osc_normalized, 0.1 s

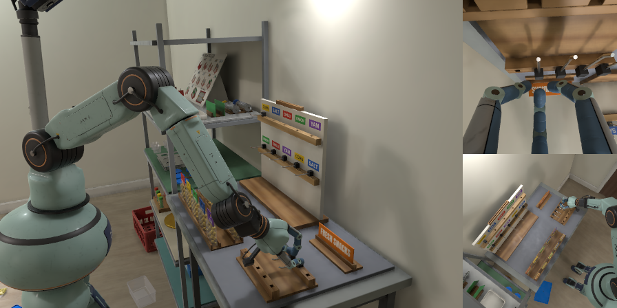R 553 -390 89, 74 2 -67, 36 83 42, 22, tips 0 -25 147, 20 11 146, 8 -5 130. Base. Camera 102 -1073 636, 35 88 -31, 92 -38 -4

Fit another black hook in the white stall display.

[0.006, 0.001, -0.036, 0.000, 0.000, 0.000, 0.70, 0.000, 0.000, 0.000, 0.000, 0.000, 0.000, 0.000, 0.000, 0.000, 0.000, 0.000, 0.000]
